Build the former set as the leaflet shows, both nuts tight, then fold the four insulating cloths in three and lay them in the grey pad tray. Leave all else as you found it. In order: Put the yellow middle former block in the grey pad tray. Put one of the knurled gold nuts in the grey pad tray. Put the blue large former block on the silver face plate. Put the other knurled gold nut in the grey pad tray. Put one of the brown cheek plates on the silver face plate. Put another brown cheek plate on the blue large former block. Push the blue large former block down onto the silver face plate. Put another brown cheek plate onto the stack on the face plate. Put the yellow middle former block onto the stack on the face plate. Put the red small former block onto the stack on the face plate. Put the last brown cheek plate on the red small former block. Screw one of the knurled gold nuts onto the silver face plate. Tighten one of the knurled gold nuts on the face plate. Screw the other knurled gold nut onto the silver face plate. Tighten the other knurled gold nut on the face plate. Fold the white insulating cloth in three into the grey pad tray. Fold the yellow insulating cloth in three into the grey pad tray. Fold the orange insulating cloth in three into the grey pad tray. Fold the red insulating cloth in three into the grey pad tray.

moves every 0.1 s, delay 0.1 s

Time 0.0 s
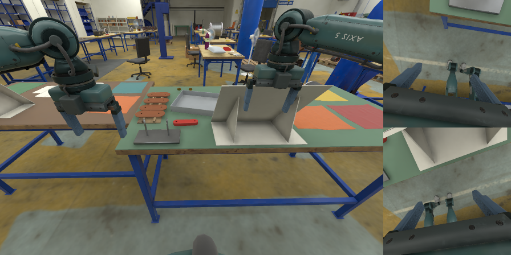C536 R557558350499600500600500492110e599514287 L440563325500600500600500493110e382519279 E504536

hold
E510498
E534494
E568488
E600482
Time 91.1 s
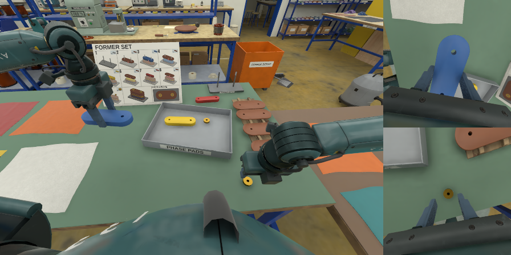C545 R546606301501598521600500498047e615525276 L435577334500600501509499600055e380525284 E508545

R501520501 L506493489500501500500
R500511502 L503496494
hold
R500500500
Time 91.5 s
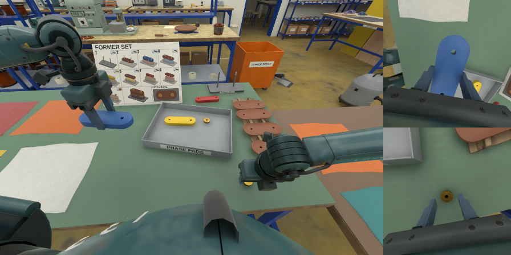C545 R546613301501598521600500498047e614531277 L437575330500600501510499599055e379524282 E508545

hold
R500501500
R500503501
R500505501
R500508502
R499509503500499501500
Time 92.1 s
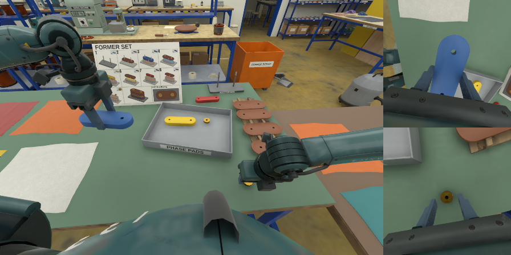C545 R546615301501598521600499498047e614532278 L437575330500600500510500599055e379524282 E508545

R499508502
R500506501
R500503501
hold
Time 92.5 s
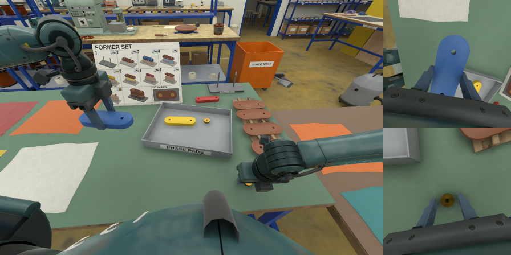C545 R546618302500598521600500499047e614534278 L437575330500600500510500599055e379524282 E508545

hold
hold
R500500500500501500460
R500499500500501500460
R500499500500501499460
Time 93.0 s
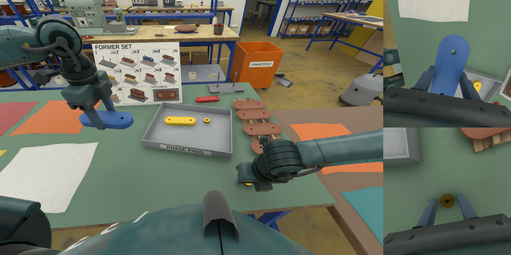C545 R546618302500598521600500498043e614534279 L437575330500600500510500599055e379524282 E508545

R500500500500500499466
hold
hold
R501491499
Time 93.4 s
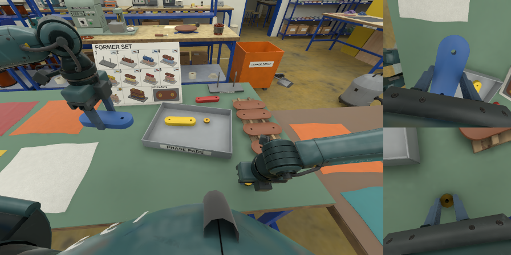C545 R546618302501598521600499498027e613534279 L437575330500600500510500599055e379524282 E508545

R501479500e503485495
R500469501500500501500e504479492
R499465503
R498469512
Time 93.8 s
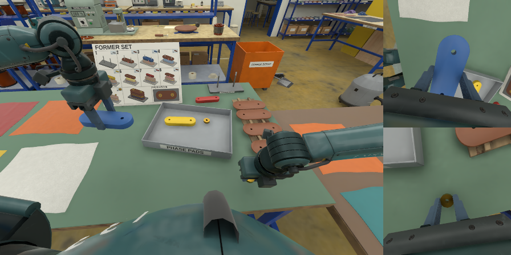C545 R546610302500598521600500498027e615529277 L437575330500600500510500599055e379524282 E508545

R496478521
R494488530
R493495537
R493498540
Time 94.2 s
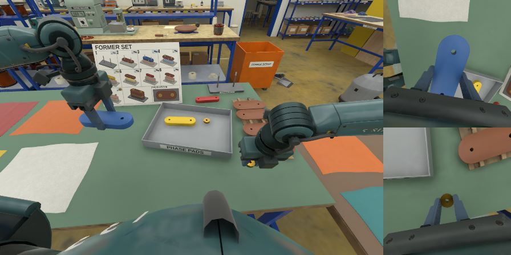C545 R545600309500598520600500498027e613523277 L437575330500600500510500599055e379525282 E508545

R493500541
R492500541e481500516
R492499541 Le501497500
R492499541
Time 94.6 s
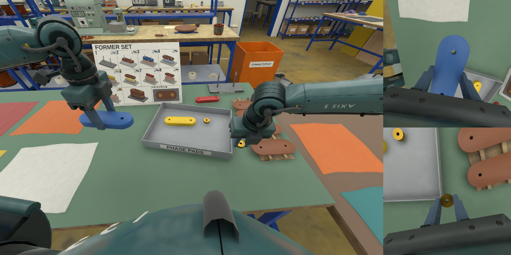C545 R541599329500598520600501498027e605524285 L437575330500600501510499599055e379524282 E508545

R492500541
R492500541
R492499541
R493499541
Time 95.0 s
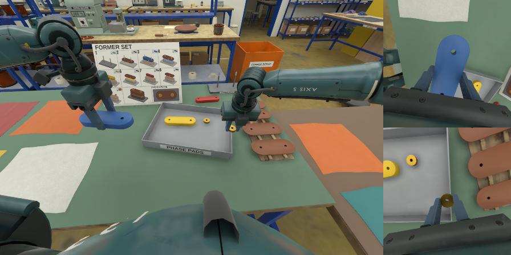C545 R537599347500598520600501498027e595526292 L437575330500600501510499599055e379524282 E508545

R493500541
R493503538
R494508534501500499500
R495516525
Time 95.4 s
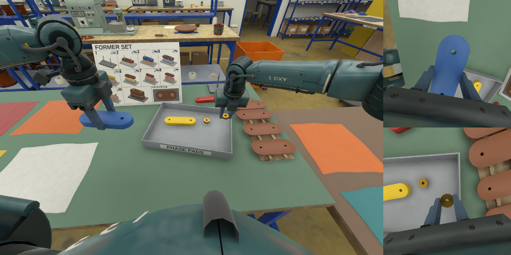C545 R534600365499598520600501498027e583531298 L437575330500600501510499599055e379524282 E508545

R497524516
R499525507
R500520502
R501511500
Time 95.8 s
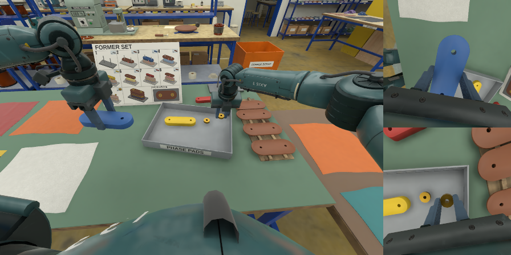C545 R532609373500598520600500498027e574538301 L437575330500600500510500599055e379524282 E508545

hold
hold
hold
R500502500
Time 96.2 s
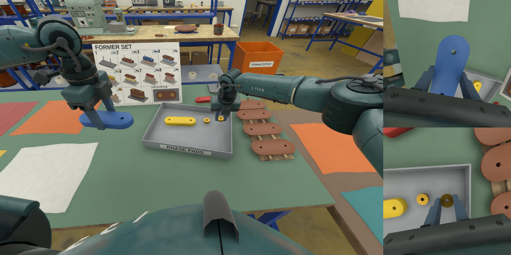C545 R532612373500598521600500498027e574540301 L437575330500600500510500599055e379524282 E508545

R500506500
R499510499
R499512499
R499510500
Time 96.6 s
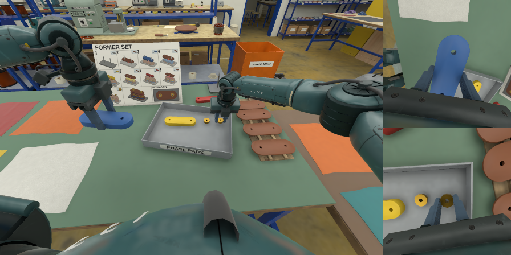C545 R532615373500598521600500498027e574541301 L437575330500600500510500599055e379524282 E508545

R500506501
R500503500
hold
hold
R500503499499500499517
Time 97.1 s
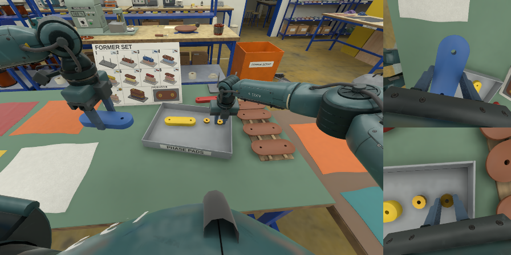C545 R532617373500598521600500498027e573543302 L437575330500600501510499599055e379524282 E508545

R500504499
hold
hold
hold
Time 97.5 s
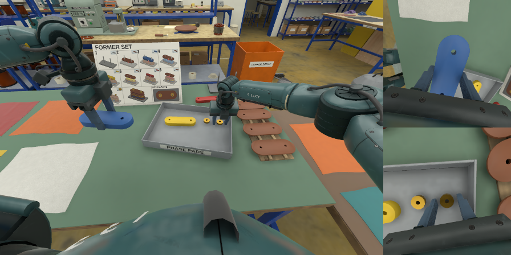C545 R532618373501598520600499498044e572543302 L437575330500600500510500599055e379524282 E508545

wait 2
R500485500
R500470500
R499464501501500501500
R500468500
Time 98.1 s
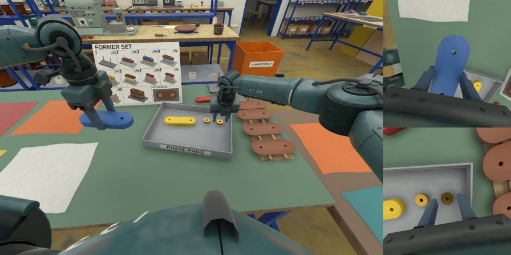C545 R532611373501598520600500498044e574540301 L437575330500600500510500599055e379524282 E508545

R501480500
hold
hold
hold
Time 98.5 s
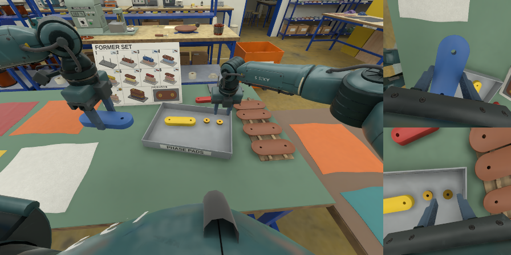C545 R532602373500598521600500498044e575535301 L437575330500600500510500599055e379524282 E508545

hold
R504499497499503500540
R509499493499508501540
R514498489498512502539
R517497486497514502500
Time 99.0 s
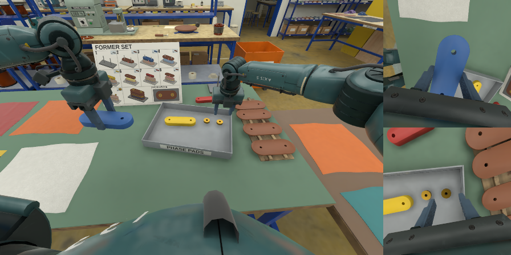C545 R534602371501598520600501493056e577535300 L437575330500600500510500599055e379524282 E508545

R517496486497515501500e515490494
R517496486497516501500
R517496485497516502500
R518497485497516502500
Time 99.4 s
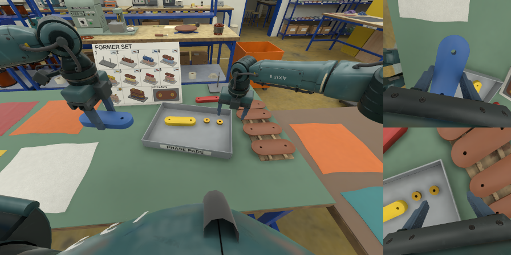C545 R541601365503599515595502470086e585531298 L437575330500600500510500599055e379524282 E508545

R518497486497516502500
R518496486497516502500
R517497485497515502500
R517497485497515502500
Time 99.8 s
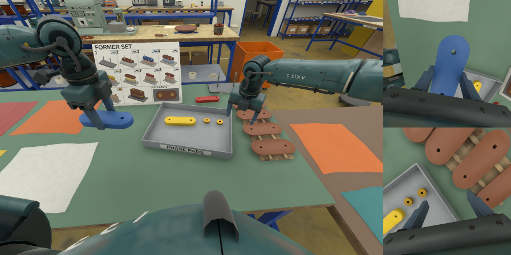C545 R548599360503599511586503450086e592529294 L437575330500600500510500599055e379524282 E508545

R517497485497516501500
R517497486497516501500
R517497486497516502500
R518497485496516502500
